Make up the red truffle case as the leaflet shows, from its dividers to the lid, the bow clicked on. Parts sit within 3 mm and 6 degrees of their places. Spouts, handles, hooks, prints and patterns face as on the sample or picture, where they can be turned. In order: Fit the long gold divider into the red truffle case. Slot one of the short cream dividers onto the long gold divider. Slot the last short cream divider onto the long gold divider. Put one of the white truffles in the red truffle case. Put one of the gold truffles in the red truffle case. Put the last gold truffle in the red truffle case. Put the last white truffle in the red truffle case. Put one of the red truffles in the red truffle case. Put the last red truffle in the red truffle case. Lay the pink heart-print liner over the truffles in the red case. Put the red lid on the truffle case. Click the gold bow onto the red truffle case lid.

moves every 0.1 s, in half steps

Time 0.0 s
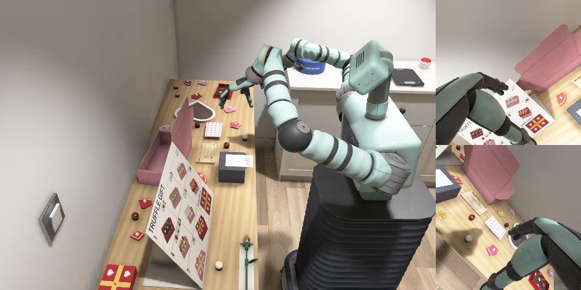C537 R565697624500600500400500502081t513490603i518589604m503590605e655678640 L518661525500600500600500498080t513510603i518411604m503410605e554644455

R502496498 L502496498
hold
Ri501500500
Rm501500500 L504498496
Ri502500500m502500500
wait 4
Ri500499500 L504496496
Rt500506501i500491501m500494500 L509496481
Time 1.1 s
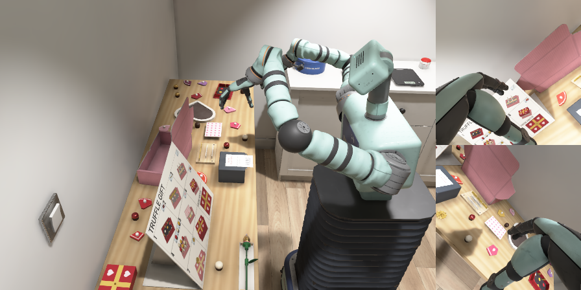C537 R565697624500600500400500502081t513490603i520588604m505590605e655678640 L518661525500600500600500498080t513510603i518411604m503410605e554644455

Rt500511501i500486501m500488500 L516494463
Rt500512501i500486501m500488500 L524494440
Rt500512500i500488500m500488500 L531492424
Rt500511500i500489500m500488500 L534490413
Rt500512500i500490500m500488500 L536490407e518498415
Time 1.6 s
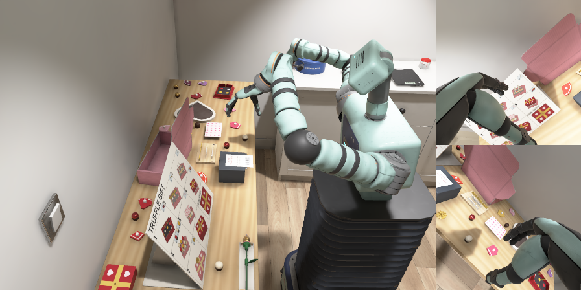C537 R565697624500600500400500502052t513506605i520569606m505573605e655678640 L524660508499600500600501498080t513510603i518411604m503410605e557641437

Rt500512500i500488500m500488500 L538490405e524500414
Rt500511500i500488500m500488500 L538492405e530502414
Rt500510500i500494500m500489500 L538490407
Rt500509500i500495500m500495500 L536490407
Rt500504500m500496500 L536490405
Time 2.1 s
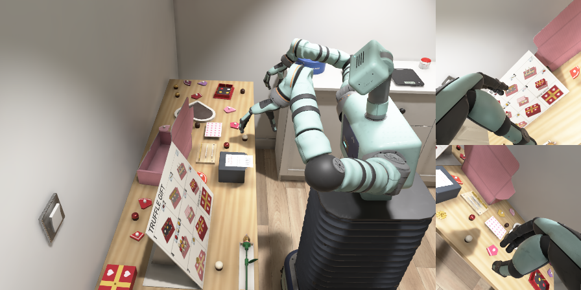C537 R565697624500600500400500502022t513521605i520556606m505556605e655678640 L533659483499600500600501498080t513510603i518411604m503410605e566642413

Rt500500499 L538490407
Rt501507498i500495499m500494499 L536490413e552516432
Rt500502500i500500499m500499500 L531490422
Ri500501500 L522492440
L515492461
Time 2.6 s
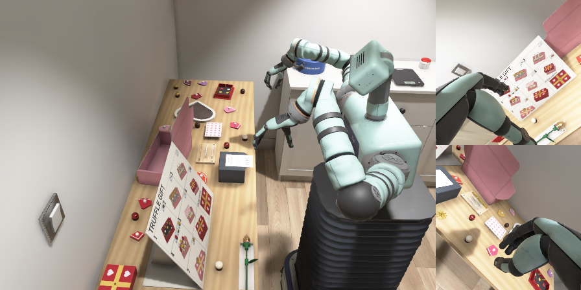C537 R565697624500600500400500502014t513526604i520553605m505553605e655679640 L542657462500600500600500498080t513510603i518411604m503410605e580645395

L509494481
L504496494500500500500
hold
hold
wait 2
R504496498 L504496498
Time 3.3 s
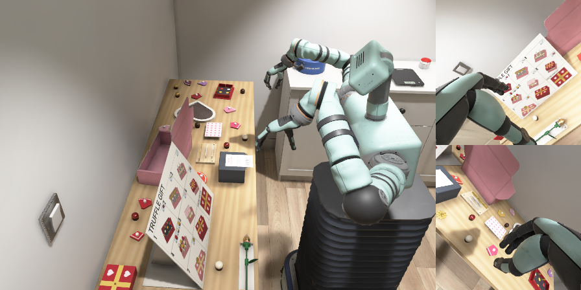C537 R565697624500600500400500502016t513525605i520554606m505553605e655678640 L542656460500600500600500498080t513510603i518411604m503410605e582645394

R506494498 L506496498
hold
hold
R502496498
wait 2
R502500498498502500500
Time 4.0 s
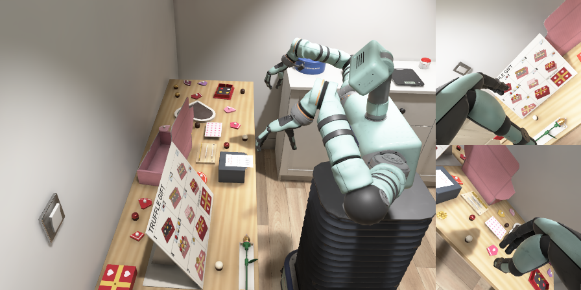C537 R565697623500600500400500502016t513525605i520554606m505553605e655678640 L543656459500600500600500498080t513510603i518411604m503410605e583645394

R498506498496504500500e498512502
R494514496492506501500e490522503
R492524495488508499500e486530503
R487532491484510499500e482540503
R479538485480512497500e474548502 L502496498
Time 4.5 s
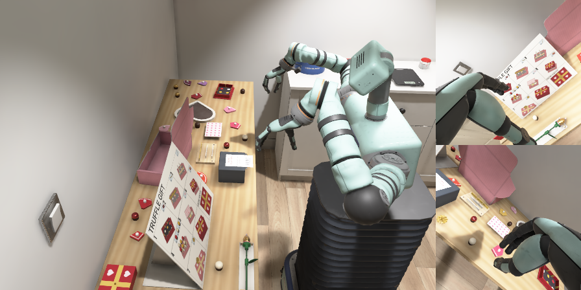C537 R563703622501600490400501508016t513525605i520554606m505553605e653685641 L543656460500600500600500498080t513510603i518411604m503410605e583645394

R472544476476512496500e466554502
R465548464474512496500e456560499
R459552451474510494500e442568496
R447550433474508494500e429566493
R442550416473504492500e417564488
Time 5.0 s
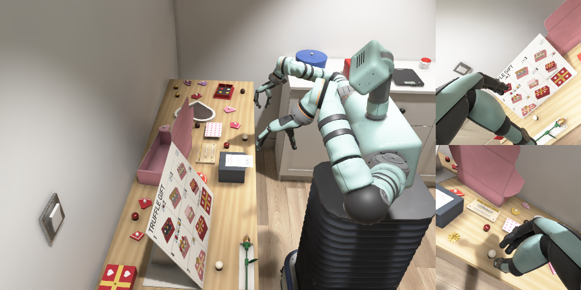C537 R551717610504594466402511517016t513525605i520554606m505553605e638702640 L543656459500600500600500498080t513510603i518411604m503410605e583645394

R439546398475500490500e404560480
R438536380479496489500e392550473
R441526366485494489500e382538468
R446518353489490491500e375524460
R456510349497488492500e372510453
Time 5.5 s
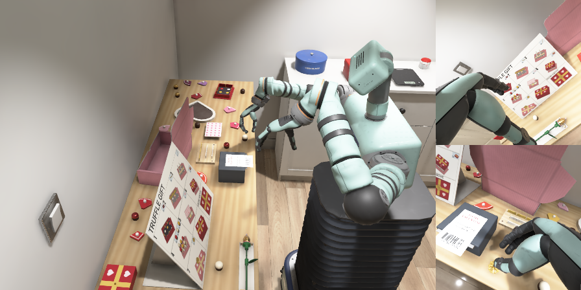C537 R535727576517586452403524510016t513525605i520554606m505553605e608713633 L543656459500600500600500498080t513510603i518411604m503410605e583645394

R466504350504486496500e376492446
R478500355510486499500e380478442
R489496366514488501500e387462438
R496494382520488505500e397450437
R499494398523490510500e409442436
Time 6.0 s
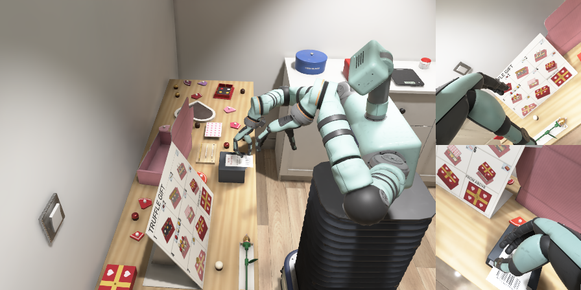C537 R529728538524591465403526501016t513525605i520554606m505553605e576705617 L543656459500600500600500498080t513510603i518411604m503410605e583645393

R502496416525492514500e422436439
R502496436525494516500e436434442
R501496452523496516500e450436447
R498496466521496517500e461436451
R497496478519498517500e471444460
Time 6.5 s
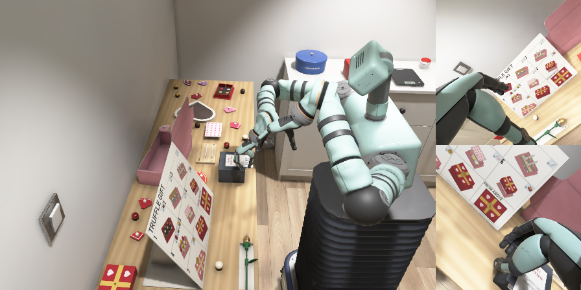C537 R528729522511599489401511500016t513525605i520554606m505553605e559686601 L543656459500600500600500498080t513510603i518411604m503410605e583645393

R495494486517500515500e480456465
R495494492513500513500e486464473
R498494496509500509500e491476483
R500496498504500506500
hold
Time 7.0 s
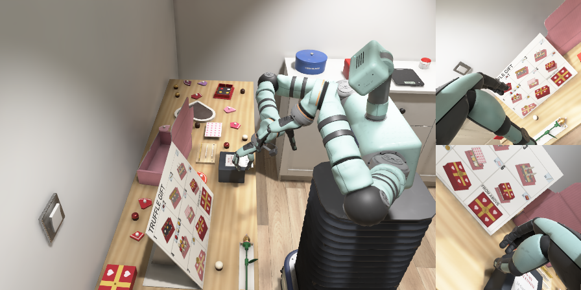C537 R526728520500600500400500501016t513525605i520554606m505553605e555678595 L543656459500600500600500498080t513510603i518411604m503410605e583645393

hold
R502496502
hold
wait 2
R502498504
hold
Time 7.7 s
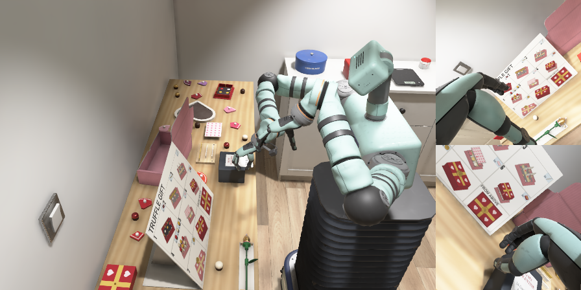C537 R526728520500600500400500501016t513525605i520554606m505553605e555678595 L543656459500600500600500498080t513510603i518411604m503410605e583645393

hold
hold
B501498500
B503491499
R500498504 B507482499
B510473499
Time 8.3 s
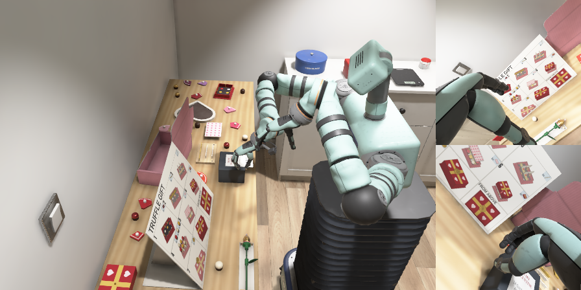C537 R525728523500600500400500501016t513525605i520554606m505553605e554678599 L542656461500600501600500498080t513510603i518411604m503410605e581645398

B514465498
B517457497
B519450497
B520445497
B522441496
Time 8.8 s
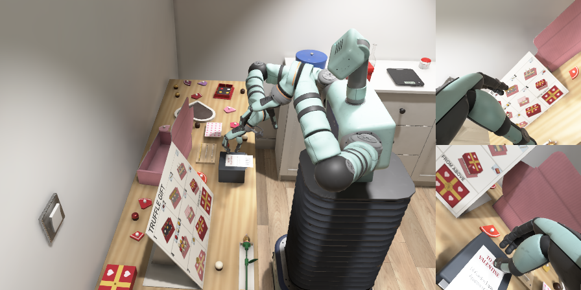C537 R516728551500600500400500502016t513525605i520554606m505553605e546678625 L532656489500600500600500497080t513510603i518411604m503410605e571645423

B524438496
B524437496
B524438496
B523439496
B522442496
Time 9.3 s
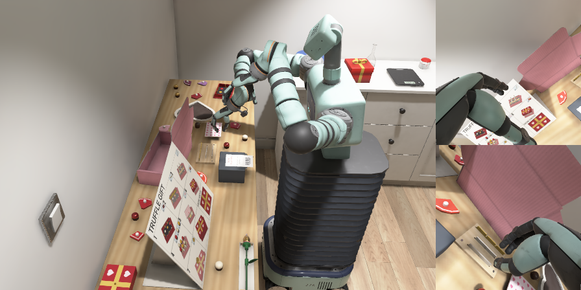C537 R504729587500600500400500504016t513525605i520554606m505553605e536678661 L519656526500600500600500495080t513510603i518411604m503410605e558645458

B520447497
B518453497
B515459497
B512467498
B509476499
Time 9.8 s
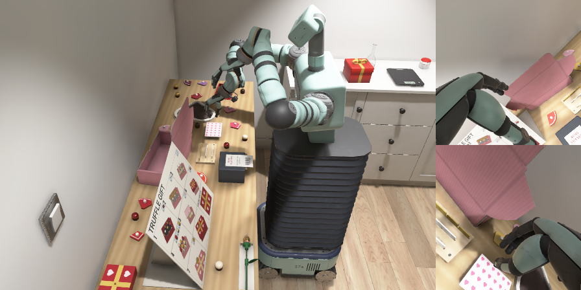C537 R496729614500600499400500505016t513525605i520554606m505553605e529678687 L511656553500600500600500494080t513510603i518411604m503410605e549645484

B506485499
hold
hold
hold
hold
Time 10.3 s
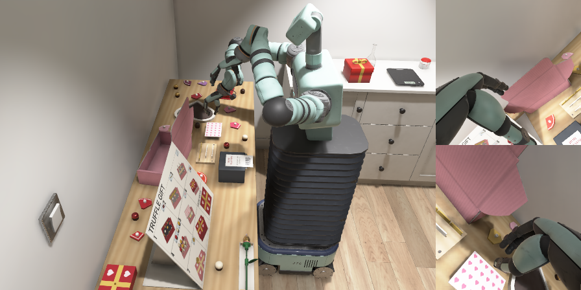C537 R495728617500600500400500505016t513525605i520554606m505553605e527678691 L510656555500600500600500494080t513510603i518411604m503410605e547645488

hold
hold
R506482498
R513468483
R521468456
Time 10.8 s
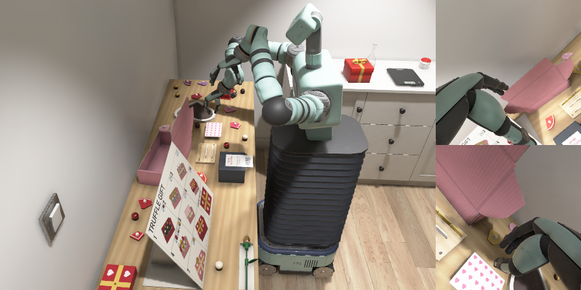C537 R496725616500600500400500505016t513525605i520554606m505553605e527675690 L509656556500600500600500494080t513510603i518411604m503410605e547645488

R524478434
R505498421
R482518419
R463534426
R450546439
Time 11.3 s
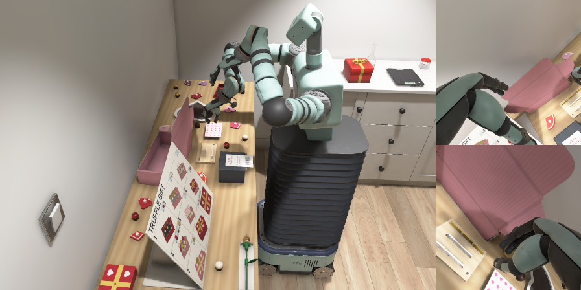C537 R494727596500600500400500505016t513525605i520554606m505553605e521676669 L509656555500600500600500494080t513510603i518411604m503410605e547645488

R449558451
R451564461
R460570473
R473570484
R485554493
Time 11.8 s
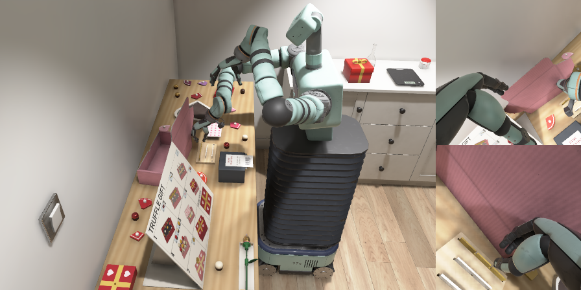C537 R482746585501600500400501505016t513525605i520554606m505553605e522690657 L510656555500600500600500494080t513510603i518411604m503410605e547645488

R496536500
R500518502
hold
hold
hold
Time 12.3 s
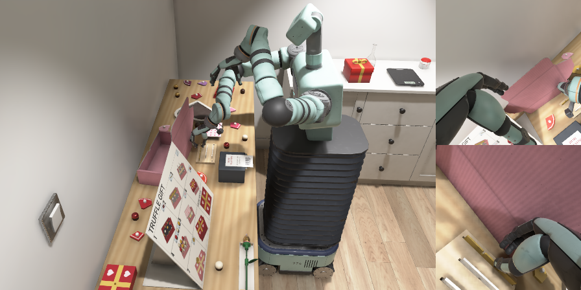C537 R481751585500600500400500505016t513525605i520554606m505553605e523693656 L510656555500600500600500494080t513510603i518411604m503410605e547645488

Re504518502
Re512548503
Re520566501
Re526570496
Re529568490
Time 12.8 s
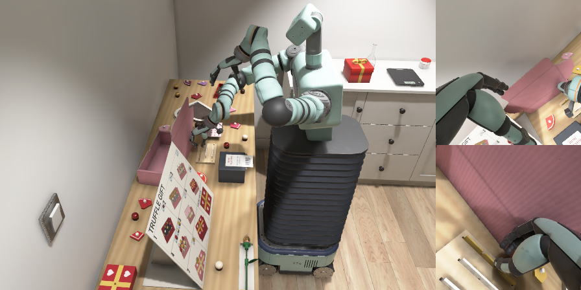C537 R481751585500600500400500505016t513525605i520554606m505553605e527706656 L509656555500600500600500494080t513510603i518411604m503410605e547645488

R504498502e521546491
hold
hold
hold
R504508502500502500500
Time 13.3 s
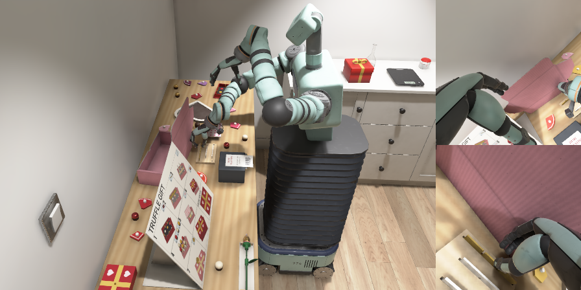C537 R481751585500600500400500505016t513525605i520554606m505553605e529712655 L509656555500600500600500494080t513510603i518411604m503410605e547645488

R506518502
R506524502500502500500
R504524504
R502520502
R502516502
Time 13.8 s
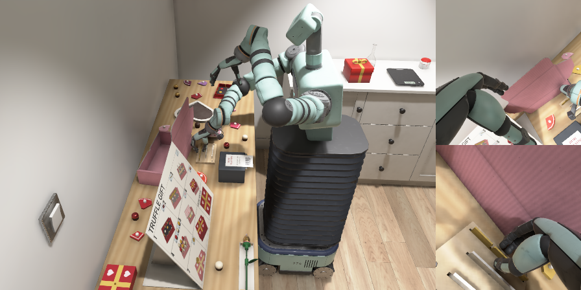C537 R482758585500600500400500506016t513525605i520554606m505553605e531714655 L510656555500600500600500494080t513510603i518411604m503410605e547645488

hold
hold
hold
Rt500503500i500496500m500497500
Rt500505500i500494500m500495500
Ri500498500m500495500
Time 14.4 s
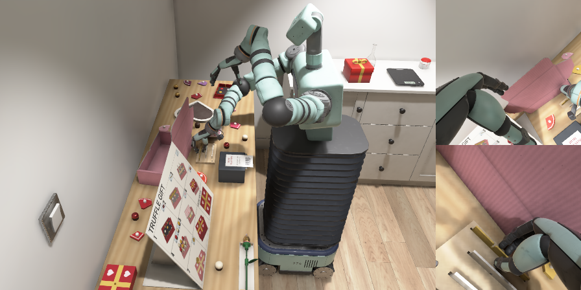C537 R482758585500600500400500506013t513526605i520553607m505550605e531715654 L510656555500600500600500494080t513510603i518411604m503410605e547645488

Rt500506500i500499499m500495500
Rt500506500m500495500
Rt500507499m500495500
Rt500508499m500495500
Rt500506498i500498500m500499499
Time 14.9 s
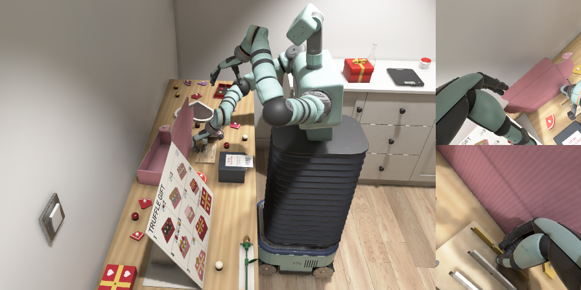C537 R482758585500600500400500506004t513532605i520552605m505544606e531715654 L510656555500600500600500494080t513510603i518411604m503410605e547645488

R502500502t501508497i499496499m500498498
R502488502t501511496i499495498m500496497
R502474504t501509497
R505456514m499494497
R510446527500502502500i500499500
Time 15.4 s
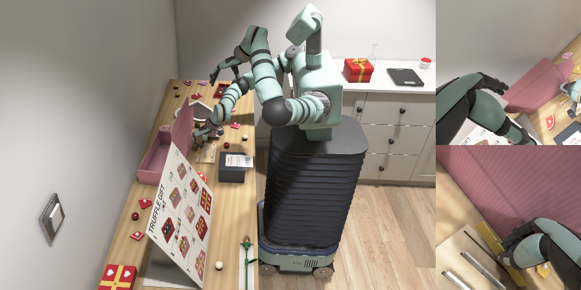C537 R482752587500600500400500506000t513535604i519548604m505545605e530714656 L509656555500600500600500494080t513510603i518411604m503410605e547645488

R516444555t500506498e496490552
R520448583500502502500i500497500e499492576
R523456599
R525468605502504500500
R525476607502504500500
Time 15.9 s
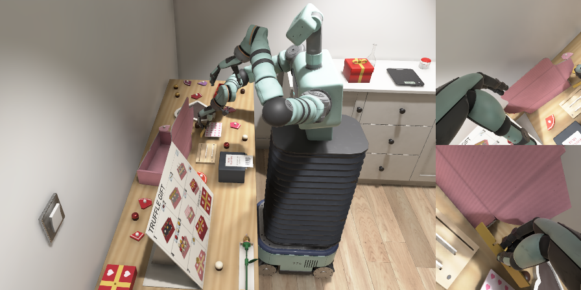C537 R488741611498600500400498509000t513535604i520548605m505544605e532713677 L510656556500600500600500494080t513510603i518411604m503410605e547645488

R525480607502504502500
R527484608
R527486608502502500500
R525490609500504500500
R526492611
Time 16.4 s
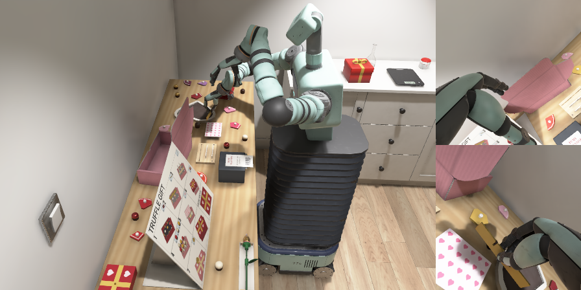C537 R494737640496600500401496511000t513535604i520548605m505544605e544711703 L510656556500600500600500494080t513510603i518411604m503410605e547645488

R526494611502504502500t499507498i499497499m500496499
R525496609
R525498607502504500500
R525498607
R525500607500502502500t500508497i499496498m500495497
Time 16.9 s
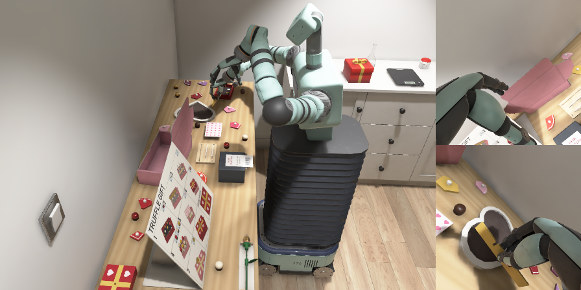C537 R501737670495600501401495514000t513535604i519547605m505544606e567702726 L510656556500600500600500494080t513510603i518411604m503410605e547645488

R525502605500504502500
R525506607502504502500
R525508607502504502500
R525508605e571410519
R523510603500502502500e559404508
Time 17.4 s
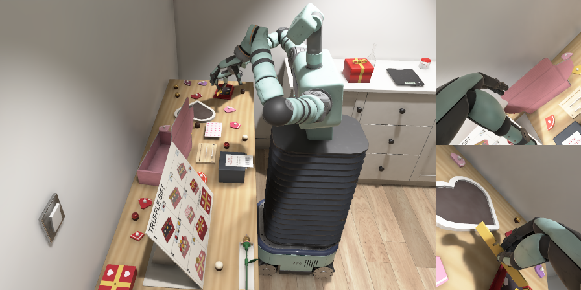C537 R507740699494600501402493517000t513534604i519547604m506544605e591681736 L510656556500600500600500494080t513510603i518411604m503410605e547645488

R521516603500504504500e538412497
R521520603e526426492
R521526597e511452491
R518534583500502502500
R512534555
